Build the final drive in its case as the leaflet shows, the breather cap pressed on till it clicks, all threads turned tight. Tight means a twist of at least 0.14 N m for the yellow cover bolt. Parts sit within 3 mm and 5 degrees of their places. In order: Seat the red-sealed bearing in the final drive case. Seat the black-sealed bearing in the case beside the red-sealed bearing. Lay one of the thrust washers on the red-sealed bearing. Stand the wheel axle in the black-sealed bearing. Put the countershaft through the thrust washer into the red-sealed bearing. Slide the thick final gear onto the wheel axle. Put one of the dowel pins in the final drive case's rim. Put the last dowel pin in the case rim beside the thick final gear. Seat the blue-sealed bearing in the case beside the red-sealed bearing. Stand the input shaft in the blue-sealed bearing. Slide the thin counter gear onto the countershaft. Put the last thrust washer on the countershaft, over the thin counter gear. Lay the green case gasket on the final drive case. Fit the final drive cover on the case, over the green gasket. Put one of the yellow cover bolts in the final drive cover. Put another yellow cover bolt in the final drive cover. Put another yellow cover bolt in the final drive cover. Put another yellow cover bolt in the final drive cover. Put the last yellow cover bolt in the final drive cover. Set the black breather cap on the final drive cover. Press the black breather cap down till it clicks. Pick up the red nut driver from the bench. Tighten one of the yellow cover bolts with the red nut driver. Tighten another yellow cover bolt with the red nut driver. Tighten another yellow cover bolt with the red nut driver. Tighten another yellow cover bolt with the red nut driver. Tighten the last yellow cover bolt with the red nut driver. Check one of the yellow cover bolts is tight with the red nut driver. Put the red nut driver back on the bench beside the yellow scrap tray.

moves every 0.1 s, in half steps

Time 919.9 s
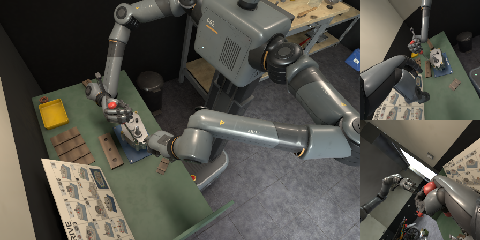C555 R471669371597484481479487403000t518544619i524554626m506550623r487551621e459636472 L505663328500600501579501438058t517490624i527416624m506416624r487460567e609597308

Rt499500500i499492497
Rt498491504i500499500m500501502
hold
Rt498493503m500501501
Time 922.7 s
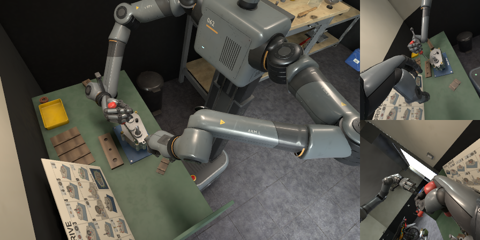C555 R471669372597484481479487403000t518545621i524554626m506543622r487551621e459636472 L505663328500600501579501438058t517490624i527416624m506416624r487460567e609597308

Ri499490496
Ri499490496
Rt500506498m500505501
Ri499491496
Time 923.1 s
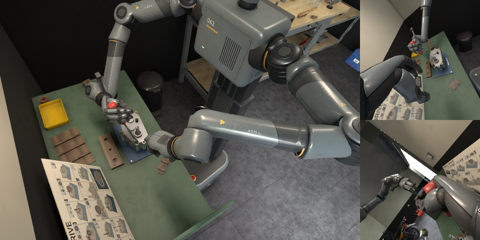C555 R471669372597484481479487403000t518546621i524554626m506543622r487551621e459636472 L505663328500600501579501438058t517490624i527416624m506416624r487460567e609597308

Ri499490496
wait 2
Rt500507498i499489496
Rt500506498
Ri499490496
Rt500505498i499490496
hold
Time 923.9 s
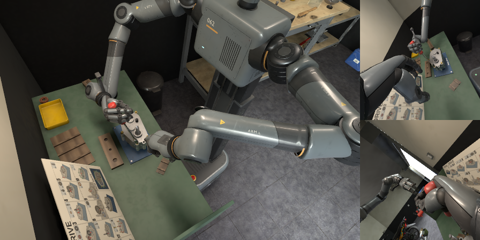C555 R471669372597484481479487403000t518546621i524554626m506544622r487551621e459636472 L505663328500600501579501438058t517490624i527416624m506416624r487460567e609597308

Rt500506498i499490496
Rt500507498i499489496
hold
Rt500505498i499490496
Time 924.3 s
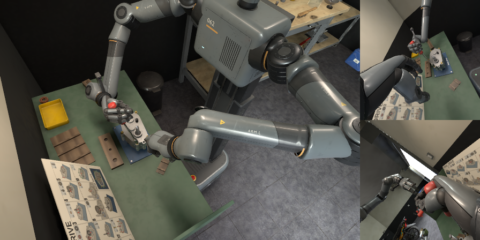C555 R471669371597484481479487403000t518546621i524554626m506544622r487551621e459636472 L505663328500600501579501438058t517490624i527416624m506416624r487460567e609597308

Rt500507498i499489496m500502501r500498500
Rt500504499i499491497m500505502r500500501 L500500500
Rt500503500i499492497
Rt500501500i499492497r500499500
